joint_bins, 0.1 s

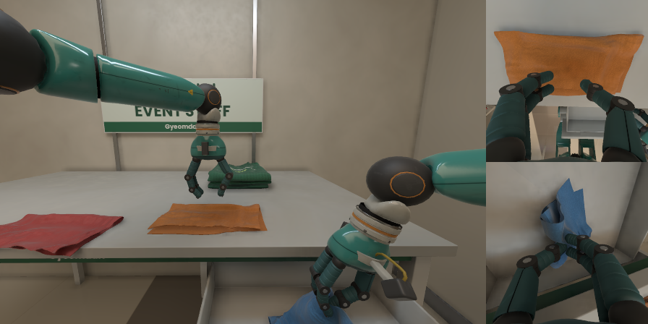R joints 65 63 -62 112 73 -62 -29, 440 -152 737, 7 31 -95, -1 95 31, 0, tips 0 -8 146, 12 5 147, -12 4 146. L joints 103 36 -71 62 -93 89 -43, 615 89 879, 1 0 -100, -1 -100 0, 40, tips 0 29 146, 12 -28 147, -12 -28 147. Torso joints 428. Base. Head 0 9. Camera 195 0 1021, 99 0 -15, 0 -100 0

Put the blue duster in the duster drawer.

125 130 128 128 127 132 125 0 128 128 128 128 128 128 128 128 128 128 128 128 128 128 128 128 80 128 128 128 128 128 128 128 128 128 128 128 128 128 128 128
